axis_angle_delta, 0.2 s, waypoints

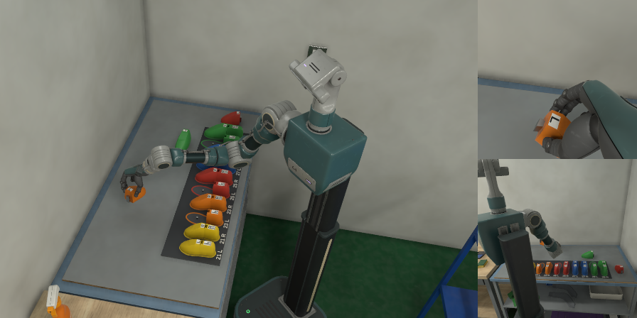R 505 -478 156, 28 12 -95, 40 -92 0, 33, tips 15 21 124, 24 68 125, 6 71 125, -10 42 57, -22 41 51. Base. Camera 966 728 1519, -47 -57 -68, -81 59 7

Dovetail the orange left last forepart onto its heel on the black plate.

position: -1.8 1.5 0.1; rotation: -0.02 0.01 1.00 9.5; gripper: 1.9; thumb: 0.4 3.6 -1.3; index: -0.2 -1.8 -0.6; middle: 0.0 -1.9 -0.7; ring: 0.0 0.1 -0.1; little: 0.0 0.0 0.0
base: 0.0 0.0 0.0
